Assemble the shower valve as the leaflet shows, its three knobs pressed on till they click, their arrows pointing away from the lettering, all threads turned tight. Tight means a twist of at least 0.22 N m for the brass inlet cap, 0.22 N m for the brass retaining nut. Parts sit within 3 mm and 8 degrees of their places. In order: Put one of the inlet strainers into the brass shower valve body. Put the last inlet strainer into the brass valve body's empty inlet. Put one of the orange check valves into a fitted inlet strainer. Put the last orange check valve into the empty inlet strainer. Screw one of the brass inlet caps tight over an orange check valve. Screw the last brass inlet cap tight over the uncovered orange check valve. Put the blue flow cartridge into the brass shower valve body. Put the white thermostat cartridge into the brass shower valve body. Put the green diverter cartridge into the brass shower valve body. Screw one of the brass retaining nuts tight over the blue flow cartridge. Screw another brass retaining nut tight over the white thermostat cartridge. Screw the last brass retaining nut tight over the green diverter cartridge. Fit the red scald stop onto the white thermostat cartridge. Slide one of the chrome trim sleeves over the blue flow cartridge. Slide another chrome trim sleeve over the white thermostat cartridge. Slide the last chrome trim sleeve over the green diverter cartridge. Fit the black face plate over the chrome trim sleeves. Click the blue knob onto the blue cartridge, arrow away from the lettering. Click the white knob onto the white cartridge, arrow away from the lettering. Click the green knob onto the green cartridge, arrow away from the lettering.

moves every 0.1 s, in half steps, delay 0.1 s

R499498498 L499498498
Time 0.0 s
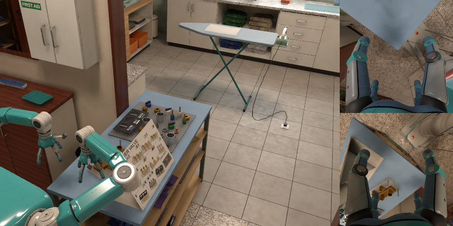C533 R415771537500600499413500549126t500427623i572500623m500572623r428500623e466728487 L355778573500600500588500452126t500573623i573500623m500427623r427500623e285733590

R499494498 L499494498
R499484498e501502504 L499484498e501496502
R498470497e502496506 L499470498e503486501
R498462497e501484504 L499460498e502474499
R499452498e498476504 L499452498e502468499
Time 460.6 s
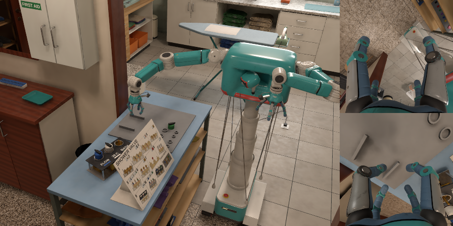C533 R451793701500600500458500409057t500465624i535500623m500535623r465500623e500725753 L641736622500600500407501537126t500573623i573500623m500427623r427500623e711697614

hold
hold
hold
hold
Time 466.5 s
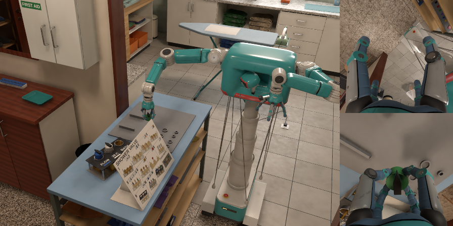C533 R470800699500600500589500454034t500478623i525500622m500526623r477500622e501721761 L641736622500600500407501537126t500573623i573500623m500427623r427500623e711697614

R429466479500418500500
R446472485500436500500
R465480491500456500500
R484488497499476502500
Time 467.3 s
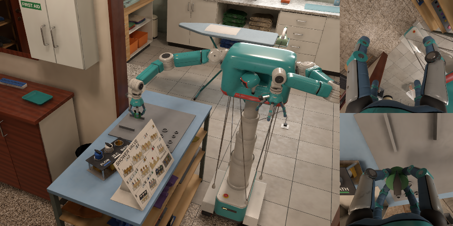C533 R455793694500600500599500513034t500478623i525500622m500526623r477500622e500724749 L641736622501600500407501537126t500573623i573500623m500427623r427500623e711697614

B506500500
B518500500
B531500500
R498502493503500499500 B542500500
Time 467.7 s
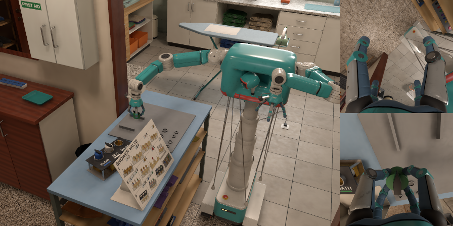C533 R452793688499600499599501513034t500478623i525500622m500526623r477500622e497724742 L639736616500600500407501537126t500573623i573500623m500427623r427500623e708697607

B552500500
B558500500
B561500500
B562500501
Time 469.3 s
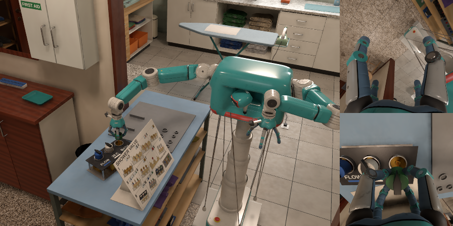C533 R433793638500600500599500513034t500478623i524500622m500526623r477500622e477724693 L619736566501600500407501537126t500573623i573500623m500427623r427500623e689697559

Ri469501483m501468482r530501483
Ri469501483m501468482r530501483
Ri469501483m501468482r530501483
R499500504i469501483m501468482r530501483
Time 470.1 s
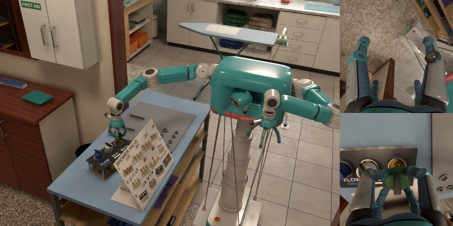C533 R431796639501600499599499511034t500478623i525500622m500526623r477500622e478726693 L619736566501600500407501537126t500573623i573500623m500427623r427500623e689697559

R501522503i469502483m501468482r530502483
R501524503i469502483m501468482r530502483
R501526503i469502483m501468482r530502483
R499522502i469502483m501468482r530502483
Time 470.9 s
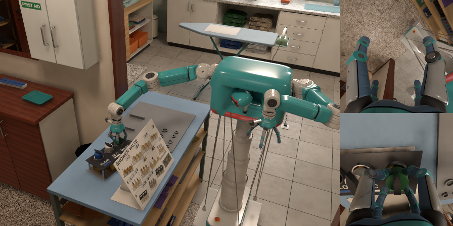C533 R432804639501600499599499511034t500478623i524500622m500525623r477500622e479730691 L619736566501600500407501537126t500573623i573500623m500427623r427500623e689697559

Ri469502483m501468481r530502483
Ri469502483m501468482r530502483
Ri469502483m501468482r530502483
R502498501t500525486i466502479m501464478r533502479
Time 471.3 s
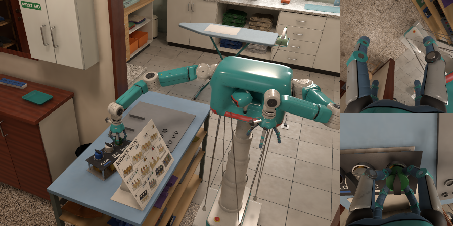C533 R432804639501600499599499511034t500478623i524500622m500525623r477500622e479730691 L619736566501600500407501537126t500573623i573500623m500427623r427500623e689697559

R502506501t500527484i463502476m501462474r536502476
R501516503t500528483i463502475m501461473r536502475
R501526503i463502475m501461473r536502475
R501532503i463502475m501462474r536502475
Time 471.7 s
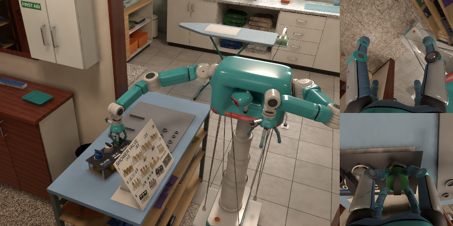C533 R432804639501600498599499511034t500478623i524500622m500525622r477500622e479731691 L620736566500600500407500537126t500573623i573500623m500427623r427500623e689697559

R501534503m500462475
R499530502
R501520503
R501508503
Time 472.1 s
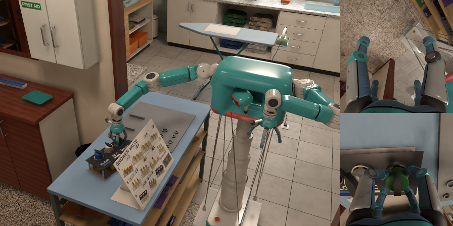C533 R432805639501600498599500511034t500478622i524500622m500525622r477500622e479732690 L620736566500600500407500537126t500573623i573500623m500427623r427500623e689697559

R499498502
R499488502
R501488503
hold
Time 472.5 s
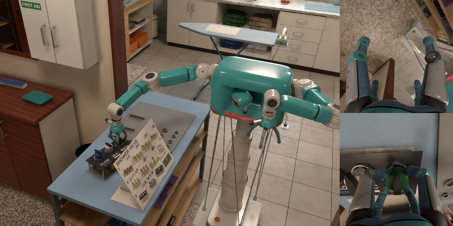C533 R432804639502600499599499511034t500478623i524500622m500525622r477500622e479731691 L619736566501600500407501537126t500573623i573500623m500427623r427500623e689697559

hold
Rt500522488i470500483m500469483r529500483
Rt500508497i489500496m500488496r511500496
Rt500499500i501500500m500501500r499500500
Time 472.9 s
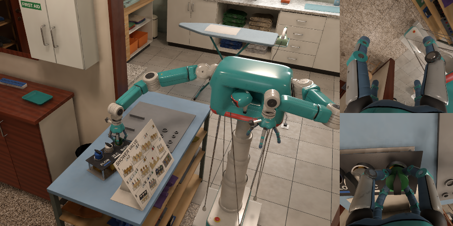C533 R432804639501600499599499511034t500478623i524500622m500526623r477500622e479731691 L619736566501600500407501537126t500573623i573500623m500427623r427500623e689697559

Rt500498500i502500500m500502500r498500500
Rt500497500i502500500m500502500r498500500
Rt500497499i503500499m500503499r497500499
Rt500491500i507500500m500506500r493500500
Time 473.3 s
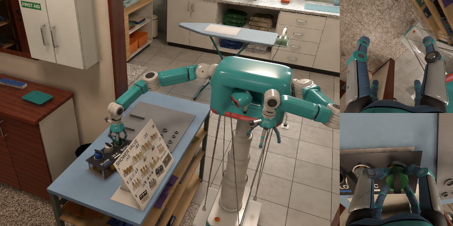C533 R432803639501600499599499511043t500474623i528500623m500530623r473500623e478730691 L619736566501600500407501537126t500573623i573500623m500427623r427500623e689697559

Rt500493500i508500500m500507500r493500500
Ri504500500m500504500r496500500
Ri501500500m500499500r498500500
R502494501m500498500
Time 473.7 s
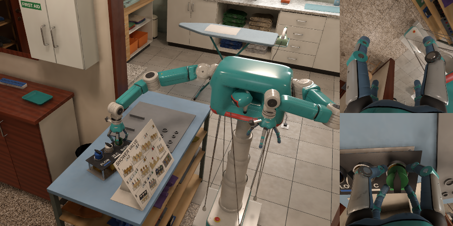C533 R432803639501600499599499511054t500467623i534500623m500535623r467500623e478730691 L619736566501600500407501537126t500573623i573500623m500427623r427500623e689697559

R500476500
R501452503
R506428515
R511416531t500495500i504500500m500505500r495500500
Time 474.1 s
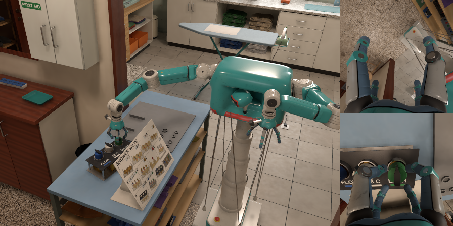C533 R432794640501600499599499511053t500467623i534500623m500533623r467500623e478725695 L619736566501600500407501537126t500573623i573500623m500427623r427500623e689697559

R520414555t500487500i512500500m500513500r487500500
R527420572i512500500m500513500
R526436563t500492500e514408561
R520458542r496500500e513428536
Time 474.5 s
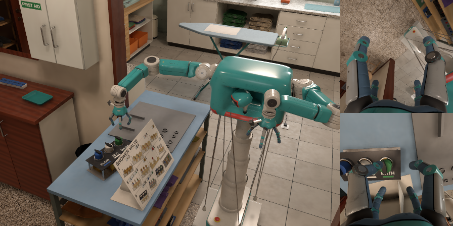C533 R437778653501600499599499511077t500455623i545500623m500545623r455500623e479707710 L619736566501600500407501537126t500573623i573500623m500427623r427500623e689697559

R510478520e507468517
hold
hold
hold
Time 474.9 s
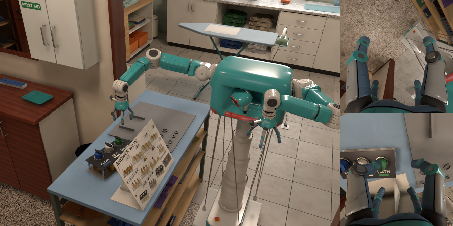C533 R438776655502600499599499511079t500454623i546500623m500546623r454500623e480703712 L619736566501600500407501537126t500573623i573500623m500427623r427500623e689697559

hold
hold
R499498502
hold
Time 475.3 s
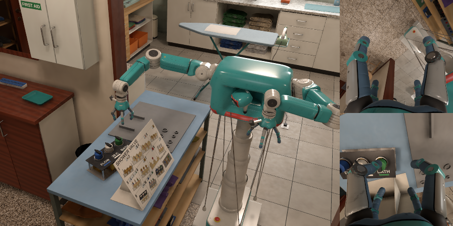C533 R438776656502600499599498511079t500454623i546500623m500547623r454500623e480703712 L619736566501600500407501537126t500573623i573500623m500427623r427500623e689697559

hold
hold
hold
hold
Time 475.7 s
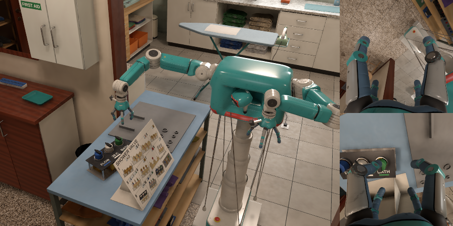C533 R438776656502600499599499511079t500454623i546500623m500547623r454500623e480703712 L619736566501600500407501537126t500573623i573500623m500427623r427500623e689697559

hold
hold
hold
hold
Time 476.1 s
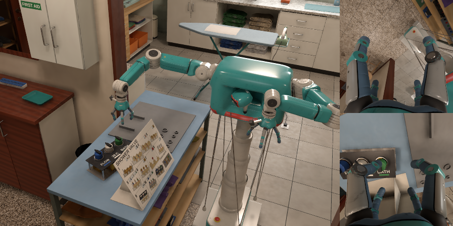C533 R438776656502600499599499511079t500454623i546500623m500547623r454500623e480703712 L619736566501600500407501537126t500573623i573500623m500427623r427500623e689697559

done
